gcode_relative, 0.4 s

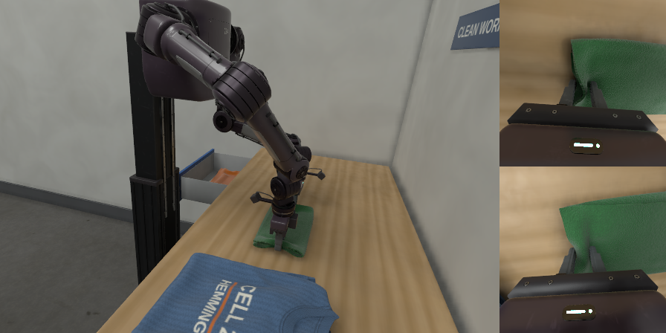R 402 -118 818, 0 12 -99, 0 99 12, 27. L 401 128 818, 0 -11 -99, 0 -99 11, 28. Base. Camera 516 -919 1372, -26 90 -36, 95 30 7

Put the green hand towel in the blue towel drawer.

T1 G91 G1 X0.1 Y4.5 Z1.2 A-0.3 B0.0 C0.0 S21.5
T2 G91 G1 X-0.1 Y-4.3 Z0.5 A0.0 B0.0 C0.0 S25.1
